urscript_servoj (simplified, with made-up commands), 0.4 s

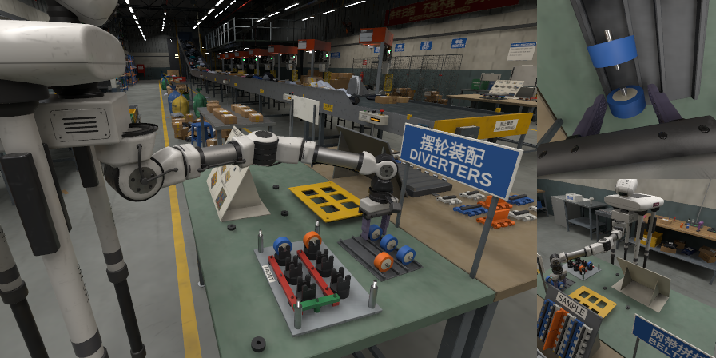R joints -25 91 101 55 83 82 55, 909 -16 30, -1 2 -100, -99 -10 1, 63. Torso joints 681. Base. Camera 350 -702 534, 27 89 -36, 96 -29 -1
servoj([-0.4374, 1.5910, 1.7673, 0.9517, 1.4502, 1.4370, 0.9668])
rq_move(110)
set_torso([0.681])
set_base([0.000, 0.000, 0.0000])

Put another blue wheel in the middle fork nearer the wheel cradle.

servoj([-0.4382, 1.5906, 1.7675, 0.9518, 1.4505, 1.4367, 0.9678])
rq_move(203)
set_base([0.000, 0.000, 0.0001])
